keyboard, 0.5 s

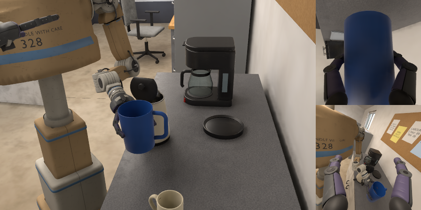R -351 211 907, 43 7 90, 84 -38 -38, 126, tips 0 -74 146, 0 74 147. L -94 573 929, 47 42 -77, 86 -5 50, 100, tips 0 60 146, 0 -57 147. Camera 784, -2 46 89, 100 4 0

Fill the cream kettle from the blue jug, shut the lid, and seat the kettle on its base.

L> d58 r94 w20 i1 l5 x15
